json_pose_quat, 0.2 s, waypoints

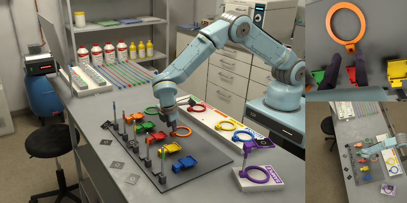R 622 -65 52, -24 0 -97, -1 100 0, 30. Base. Camera 1141 680 612, -45 -78 -44, -87 50 -1
{"arm": {"position": [0.622, -0.065, 0.052], "rotation": [0.121, 0.003, -0.993, 0.000], "gripper": 0.030}, "base": [0.000, 0.000, 0.000]}

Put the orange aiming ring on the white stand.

{"arm": {"position": [0.621, -0.066, 0.042]}}
